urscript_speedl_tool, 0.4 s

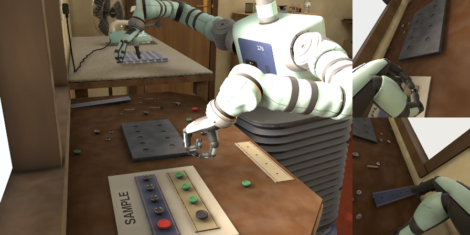R -176 242 1336, 0 100 1, -64 1 -77, 81, tips 13 -10 103, 18 89 104, 3 90 105. L 51 352 708, 1 100 -1, 89 -1 -46, 3, tips 15 -27 90, 16 -48 92, 6 -38 54. Base. Camera 406, 0 34 94, 100 0 0

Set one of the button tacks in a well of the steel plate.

speedl(in_tool([0.000, 0.000, 0.000, 0.00, 0.00, 0.00]), a=5) # right
rq_move(0) # right
set_thumb([0.000, 0.000, 0.000]) # right
set_index([0.000, 0.000, 0.000]) # right
set_middle([0.000, 0.000, 0.000]) # right
speedl(in_tool([0.043, -0.200, -0.004, 0.00, 0.00, 0.00]), a=5) # left
rq_move(255) # left
set_thumb([0.000, 0.000, 0.000]) # left
set_index([0.000, 0.000, 0.000]) # left
set_middle([0.000, 0.000, 0.000]) # left
set_base([0.000, 0.000, 0.000])
